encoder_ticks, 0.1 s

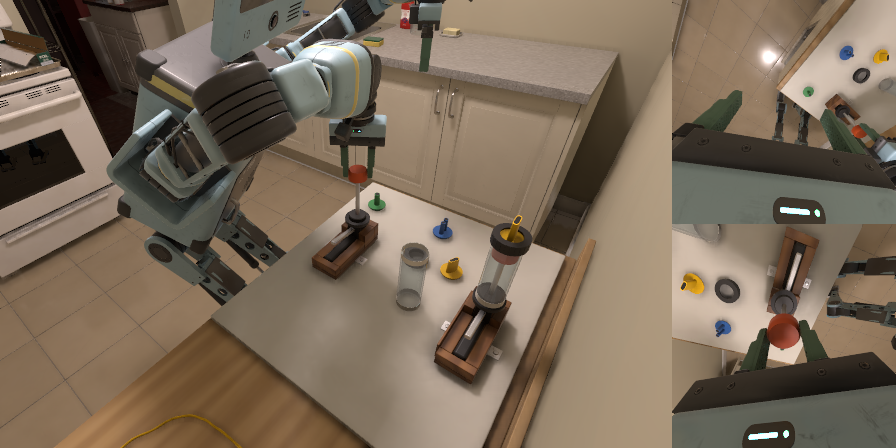R joints 160 29 -108 116 -58 79 164, 400 -97 224, 0 0 -100, -100 -7 0, 42. L joints 151 30 -85 77 -67 115 -126, 516 189 378, 0 0 -100, 0 -100 0, 110. Torso joints 359. Base. Camera 516 -781 657, -18 74 -64, 98 21 -4
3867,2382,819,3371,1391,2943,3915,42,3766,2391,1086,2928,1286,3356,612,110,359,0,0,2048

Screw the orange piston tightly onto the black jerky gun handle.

3854,2386,832,3368,1389,2957,3851,33,3766,2391,1086,2929,1286,3356,613,110,359,0,0,2048
